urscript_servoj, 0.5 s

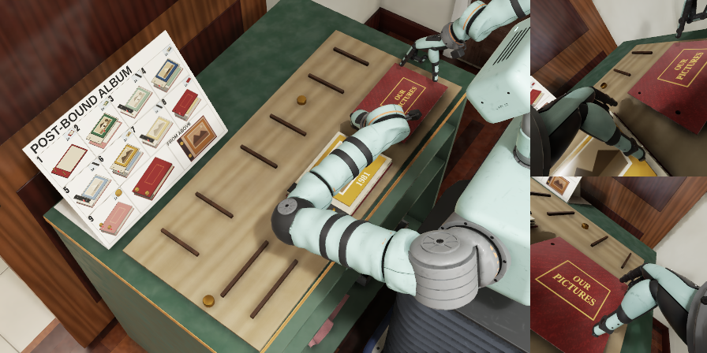R joints 64 108 -86 127 58 -23 74, 415 -365 62, 0 25 -97, 100 0 0, 57, tips 13 -8 104, 13 87 105, 6 36 62. L joints 75 20 -72 110 61 -99 122, 414 -116 63, -3 -22 -98, -97 25 -2, 57, tips 13 9 104, 12 -86 105, 5 -36 62. Torso joints 223. Base. Camera -5 711 1226, 38 -42 -82, -80 -60 -6
servoj([1.1106, 1.8845, -1.5073, 2.2103, 1.0139, -0.3962, 1.2902]) # right
rq_move(75) # right
set_thumb([0.013, -0.008, 0.104]) # right
set_index([0.013, 0.087, 0.105]) # right
set_middle([0.006, 0.036, 0.062]) # right
servoj([1.3113, 0.3544, -1.2623, 1.9170, 1.0664, -1.7227, 2.1263]) # left
rq_move(74) # left
set_thumb([0.013, 0.009, 0.104]) # left
set_index([0.012, -0.086, 0.105]) # left
set_middle([0.005, -0.036, 0.062]) # left
set_torso([0.223])
set_base([0.000, 0.000, 0.0000])

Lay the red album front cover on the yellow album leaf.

servoj([1.0964, 1.9159, -1.5492, 2.0846, 1.3491, -0.2646, 0.8403]) # right
servoj([1.3225, 0.1399, -1.2564, 1.7246, 1.0942, -1.9407, 2.4375]) # left
rq_move(75) # left
set_thumb([0.012, 0.008, 0.104]) # left
set_index([0.013, -0.086, 0.105]) # left
set_base([0.000, 0.000, -0.0002])
